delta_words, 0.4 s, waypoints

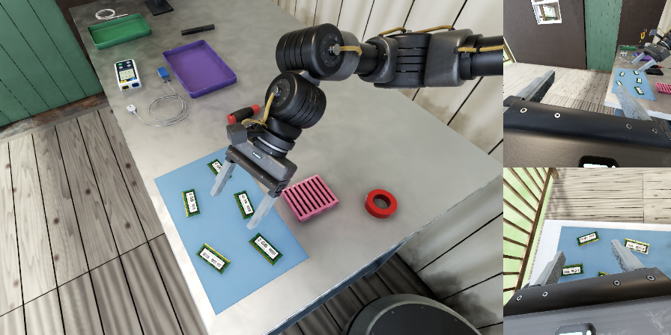R -42 456 254, -49 73 -48, -72 -4 69, 83. L 33 349 -164, -76 7 65, 64 26 72, 110. Camera 581, -2 80 59, 100 3 0

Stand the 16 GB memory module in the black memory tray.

R left 50 down 73 near 45 tipaway 9 ccw 7 tipright 10 L right 0 tipaway 0
